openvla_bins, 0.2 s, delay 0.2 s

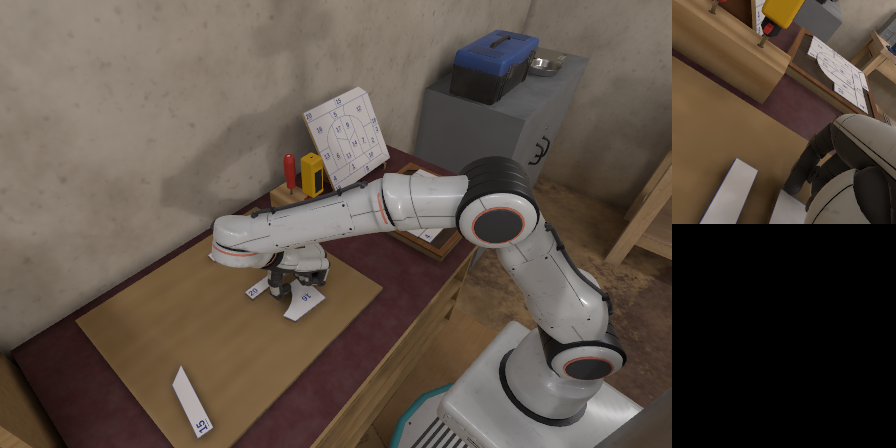R -91 147 923, -2 74 67, 72 -46 52, 21, tips 24 37 154, 24 96 156, 9 62 94, -14 58 83, -30 58 75. Base. Camera 744, 1 -74 -67

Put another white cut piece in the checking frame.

128 107 114 127 111 112 11 128 128 128 128 128 128 128 129 126 128 129 127 128 128 127 128 128 128
